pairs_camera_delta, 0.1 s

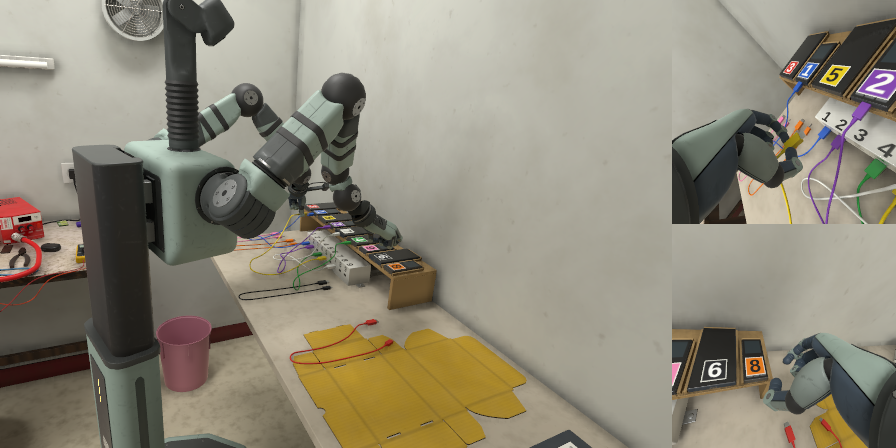R 131 55 1209, 4 66 75, 97 15 -19, 14, tips 14 21 91, 14 59 92, 6 36 62, -8 33 55. L -126 -28 1527, 2 94 35, 29 33 -90, 2, tips 17 -28 90, 19 -48 92, 5 -38 53, -9 -36 47. Base. Camera 647, 8 -94 -33

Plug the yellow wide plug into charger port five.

R: grip=-1 thumb thumb_x=+0 thumb_y=+0 thumb_z=+0 index index_x=+0 index_y=+0 index_z=+0 middle middle_x=+0 middle_y=+0 middle_z=-1 ring ring_x=+0 ring_y=+0 ring_z=+0 | L: position x=-5 y=-2 z=+37 rotation rx=+0.3 ry=-3.8 rz=-1.3 grip=-2 thumb thumb_x=+2 thumb_y=-10 thumb_z=-5 index index_x=-1 index_y=+10 index_z=-7 middle middle_x=+0 middle_y=+0 middle_z=+0 ring ring_x=+0 ring_y=+0 ring_z=+0 | base forward=+0 left=+0 turn_left=+0.0
